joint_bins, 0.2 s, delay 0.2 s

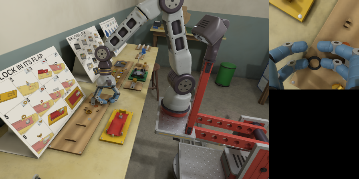R joints -20 14 124 22 47 -28, 681 204 12, -15 24 -96, 85 53 0, 15, tips 18 -18 129, 18 13 128, -18 19 130, -18 -19 130. Torso joints 245. Base. Camera 440 942 539, 12 -86 -49, -98 -19 8

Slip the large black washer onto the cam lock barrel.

119 120 132 130 125 152 23 128 128 128 128 128 128 128 128 128 128 128 128 128 128 128 128
